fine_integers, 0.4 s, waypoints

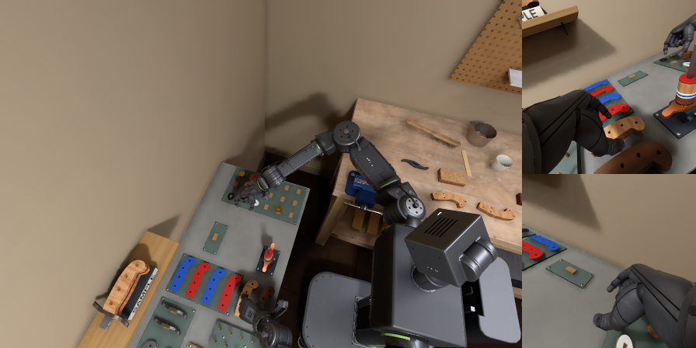R 603 -204 69, 3 43 -90, 100 -5 1, 26, tips 12 12 104, 12 66 105, 5 36 62, -8 33 55, -18 34 49. L 474 122 83, 0 -40 -92, -99 12 -5, 24, tips 13 -14 104, 13 -64 106, 6 -36 62, -8 -34 55, -18 -33 50. Base. Camera 409 237 1122, 14 -50 -86, -97 -25 -1
60339,-20442,6860,-20275,-19423,-4658,2648,1228,1220,10422,1226,6616,10496,504,3640,6217,-848,3342,5523,-1790,3373,4931,47436,12217,8333,18668,-21352,4444,2373,1269,-1406,10415,1286,-6447,10568,561,-3630,6201,-805,-3377,5543,-1827,-3314,4981,0,0,0

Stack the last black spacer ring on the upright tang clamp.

67653,-27104,3812,-20309,-19577,-4839,2652,1238,1208,10423,1227,6634,10498,502,3641,6228,-857,3353,5459,-1802,3289,5000,47455,12220,8331,18668,-21355,4433,2374,1257,-1411,10414,1281,-6463,10569,562,-3648,6169,-809,-3385,5467,-1818,-3315,4990,-13,-9,-3
